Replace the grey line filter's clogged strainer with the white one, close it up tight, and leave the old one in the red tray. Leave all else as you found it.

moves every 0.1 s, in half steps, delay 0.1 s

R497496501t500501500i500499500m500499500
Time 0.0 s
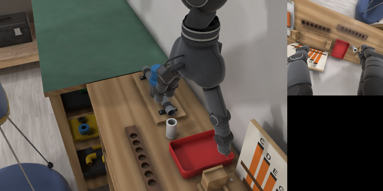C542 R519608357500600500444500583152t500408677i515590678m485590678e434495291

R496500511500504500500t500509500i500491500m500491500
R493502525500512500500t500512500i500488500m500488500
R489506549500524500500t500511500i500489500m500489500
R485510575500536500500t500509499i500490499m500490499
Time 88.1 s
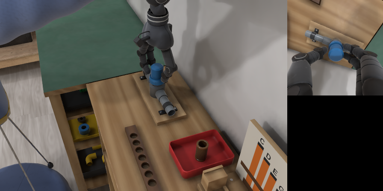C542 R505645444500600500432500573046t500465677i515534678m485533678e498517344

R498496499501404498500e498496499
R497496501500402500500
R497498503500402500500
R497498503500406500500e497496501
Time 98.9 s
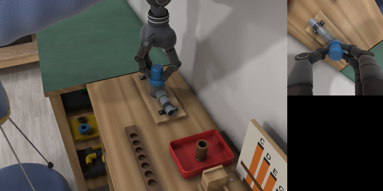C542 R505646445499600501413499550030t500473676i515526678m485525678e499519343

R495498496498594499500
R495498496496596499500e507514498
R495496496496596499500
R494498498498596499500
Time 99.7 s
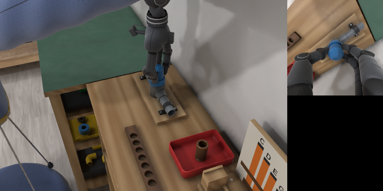C542 R504646445501600501545499589030t500473676i515526678m485526678e500523341

R496498499497580501500e506512500
R496498499497562501500
R496498499497538501500
hold
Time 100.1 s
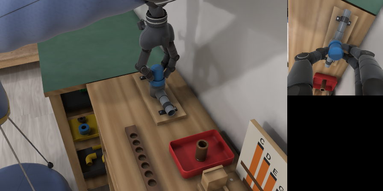C542 R504646444501600501584499555030t500473676i515526678m485525678e501525341

hold
R497496501t500519493i500484495m500483494
R497492501t500509498i500493498m500492498
R497486501t500499500i500501500m500501500
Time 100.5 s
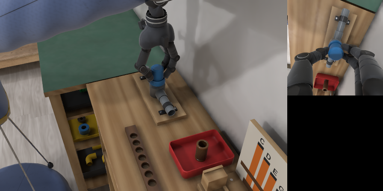C542 R504646444501600500585499553030t500473676i515526678m485525678e501524341

R497478501t500498500i500502500m500502500e491480501
R497464501t500497500i500503500m500504500e481462500
R496450501t500497500i500503500m500504500e477462494
R492428499t500491500i500509500m500511500e474466485
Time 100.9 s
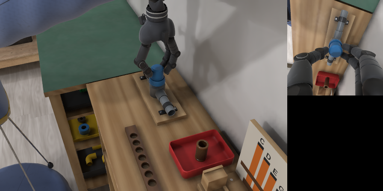C542 R504641444500600500586500552037t500470676i515529678m485528678e498519342

R488406498t500483500i500517500m500518500e470464477
R475396493t500483500i500517500m500518500e465462473
R462404489m500512500e463462472
R463422490e460456480
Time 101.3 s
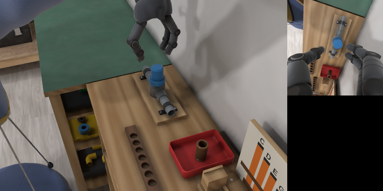C542 R500622443501600500586499551070t500453677i515545678m485545678e491511338

R473448493e461454491
R484472499e476472496
Re494494498
R498498499
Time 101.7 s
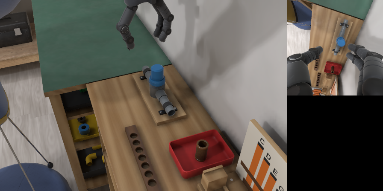C542 R496612442501600500586499551075t500450676i515548678m485548678e483502335

hold
hold
hold
hold
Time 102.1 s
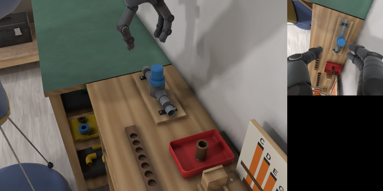C542 R496612441500600500586500551075t500450676i515548678m485548678e483501335

hold
R497498501
hold
hold
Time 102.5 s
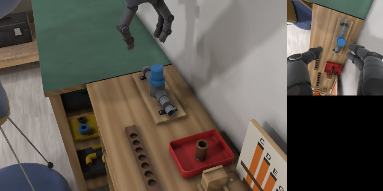C542 R496613441500600500586500551075t500450676i515548678m485548678e483501335

hold
hold
hold
hold
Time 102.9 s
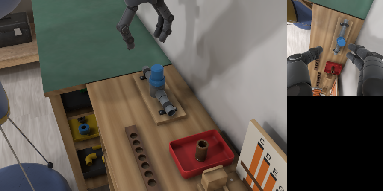C542 R496613442500600500586500551075t500450676i515548678m485548678e483501335

done
